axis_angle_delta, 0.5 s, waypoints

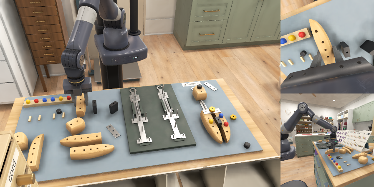R 540 -280 54, 0 0 -100, 16 99 0, 37. Base. Camera 1360 -293 766, -72 25 -64, 32 95 1

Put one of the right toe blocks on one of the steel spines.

position: 4.0 4.0 8.9; rotation: 0.00 0.00 1.00 38.7; gripper: 3.1
